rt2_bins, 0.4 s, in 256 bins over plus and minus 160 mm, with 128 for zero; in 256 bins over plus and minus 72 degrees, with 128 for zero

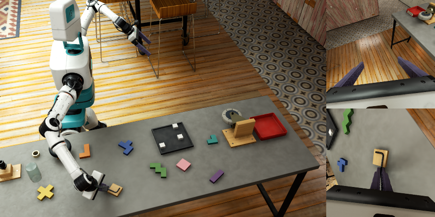R 176 -679 873, 29 40 -87, -51 -71 -49, 5. L 518 226 1086, 66 -9 -74, -14 -99 0, 128. Base. Camera 328 -1626 2342, 11 70 -70, 99 -15 0

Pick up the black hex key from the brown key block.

0 129 128 175 128 128 128 254 128 128 128 128 128 128 0 128 128 128
